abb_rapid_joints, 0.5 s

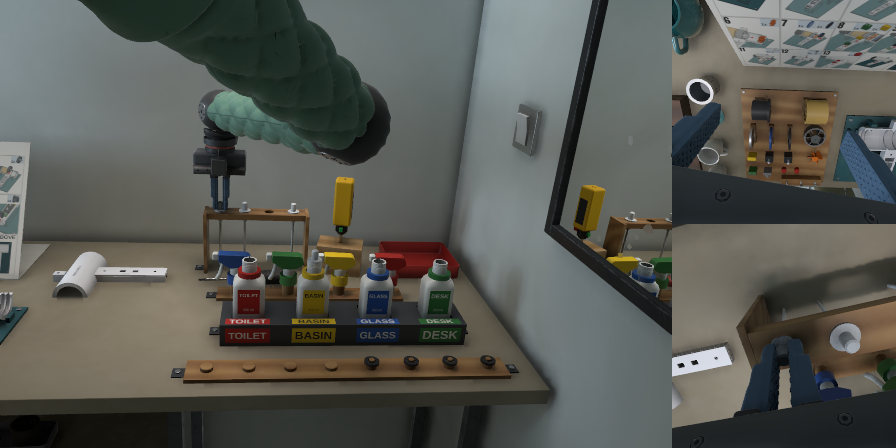R joints 61 25 -72 67 64 -84 29, 931 -143 961, 0 0 -100, 19 -98 0, 11. L joints 35 66 -36 100 71 -94 23, 717 570 1107, 0 0 -100, 0 -100 0, 110. Torso joints 929. Base. Camera -257 -467 1383, 93 5 -35, 8 -99 7
T_ROB_R: MoveAbsJ [60.8,24.8,-71.8,67.4,63.8,-83.9,29.0], vmax, fine, tool0;
T_ROB_R: g_MoveTo 10.6;
T_ROB_L: MoveAbsJ [35.0,66.1,-36.4,99.5,70.8,-93.7,22.9], vmax, fine, tool0;
T_ROB_L: g_MoveTo 110.0;
Set_torso [929.2];
Set_base [0.0,0.0,0.0];

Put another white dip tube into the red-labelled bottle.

T_ROB_R: MoveAbsJ [62.2,25.8,-70.6,70.2,64.4,-86.8,30.1], vmax, fine, tool0;
T_ROB_R: g_MoveTo 0.4;
T_ROB_L: MoveAbsJ [34.9,66.2,-36.4,99.6,70.8,-93.7,22.9], vmax, fine, tool0;
